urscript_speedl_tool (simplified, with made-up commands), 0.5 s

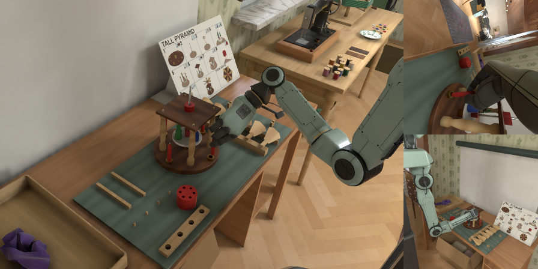R 99 709 862, -55 81 18, -42 -8 -91, 0, tips 20 43 148, 22 70 150, 8 54 76, -14 52 68. Base. Camera 821, 5 62 78, 100 -8 0

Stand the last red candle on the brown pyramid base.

speedl(in_tool([0.003, -0.002, 0.011, -0.05, 0.02, 0.04]), a=5)
rq_move(255)
set_thumb([0.000, 0.000, 0.000])
set_index([0.000, 0.000, 0.000])
set_middle([0.000, 0.000, 0.000])
set_ring([0.000, 0.000, 0.000])
set_base([0.000, 0.000, 0.000])
